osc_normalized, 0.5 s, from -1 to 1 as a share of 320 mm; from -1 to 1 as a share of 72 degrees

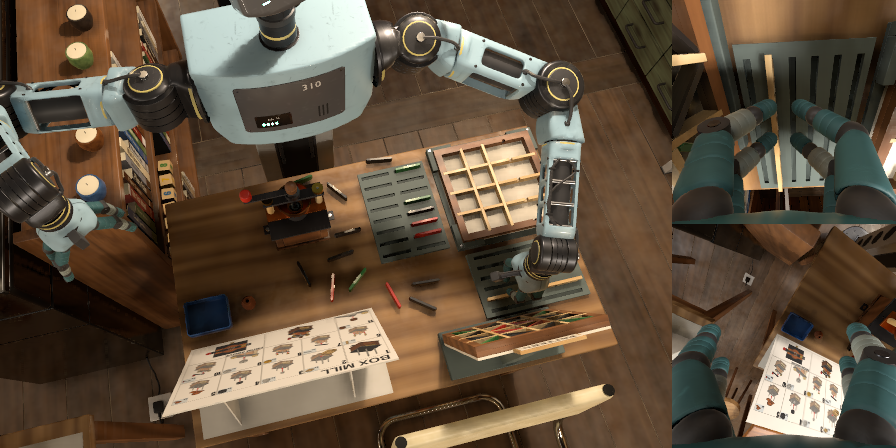R 287 -394 353, 0 0 -100, -50 87 0, 112, tips 19 -66 131, 19 66 131, -19 66 131, -19 -66 131. L 473 403 56, -2 -1 -100, -100 6 2, 13, tips 19 15 131, 19 -14 131, -19 -14 131, -19 14 131. Base. Camera 686 -37 1232, -35 6 -93, 23 97 -2

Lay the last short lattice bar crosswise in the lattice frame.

[-0.002, 0.000, 0.000, 0.000, 0.000, 0.000, -1.00, 0.000, 0.000, 0.000, 0.000, 0.000, 0.000, 0.000, 0.000, 0.000, 0.000, 0.000, 0.000, 0.006, 0.001, -0.013, 0.000, 0.003, 0.007, 0.77, 0.000, 0.000, 0.000, 0.000, 0.000, 0.000, 0.000, 0.000, 0.000, 0.000, 0.000, 0.000, 0.000, 0.000, 0.000]
